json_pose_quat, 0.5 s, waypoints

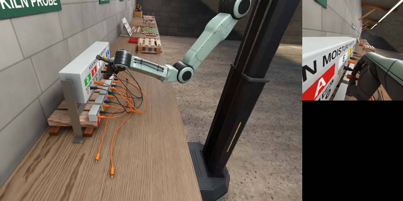R 722 49 220, 46 -24 -86, -5 -97 24, 0, tips 23 41 128, 25 67 131, 8 54 75, -13 52 67. Base. Camera 491 939 622, -3 -85 -53, -100 0 6
{"arm": {"position": [0.722, 0.049, 0.220], "rotation": [0.125, 0.963, 0.006, 0.238], "gripper": 0.000, "thumb": [0.023, 0.041, 0.128], "index": [0.025, 0.067, 0.131], "middle": [0.008, 0.054, 0.075], "ring": [-0.013, 0.052, 0.067]}, "base": [0.000, 0.000, 0.000]}

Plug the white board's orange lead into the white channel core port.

{"arm": {"position": [0.725, 0.050, 0.217], "rotation": [0.124, 0.963, 0.007, 0.240], "thumb": [0.024, 0.046, 0.127], "index": [0.025, 0.062, 0.129]}}
